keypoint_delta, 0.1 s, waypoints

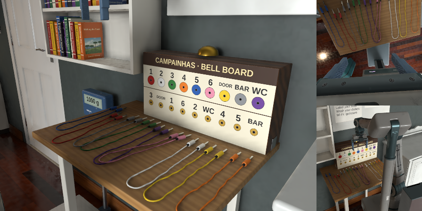R -172 -10 723, 0 100 0, 61 0 -79, 110. Camera 394, 0 32 95, 100 -1 0

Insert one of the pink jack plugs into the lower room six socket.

R500500500525500468475500532
